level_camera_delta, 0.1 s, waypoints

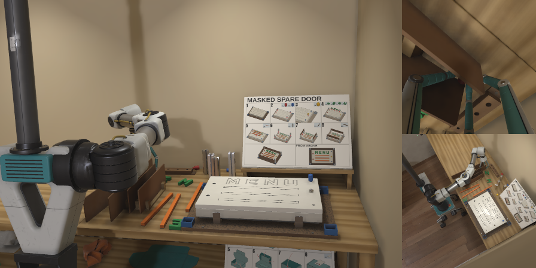R -265 596 1638, 19 98 -1, 10 -1 99, 20, tips 0 -36 199, 6 4 200, -6 3 200. Base. Camera 609, -2 25 97, 100 6 0

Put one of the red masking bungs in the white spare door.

R500500500500500500492t500505500i496498500m504498500 B500500500
